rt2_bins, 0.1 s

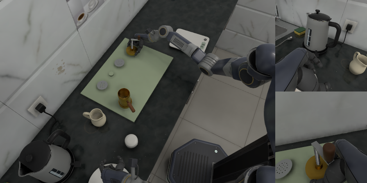R 662 -465 936, 43 55 -72, 79 -62 0, 44, tips 15 5 124, 14 85 125, 6 44 64, -10 41 57, -22 41 52. L 545 207 1050, 32 -63 -71, -89 -46 0, 26, tips 15 -19 124, 15 -75 125, 6 -44 74, -10 -40 66, -22 -39 60. Base. Camera 379 317 1881, 16 -46 -87, -96 -27 -3

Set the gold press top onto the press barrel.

0 125 146 139 128 128 144 177 128 128 128 128 128 128 128 129 127 128 128 128 128 128 128 128 128 128 128 128 128 185 128 128 128 128 128 128 128 128 128 128 128 128 128 128 128 128 128 128
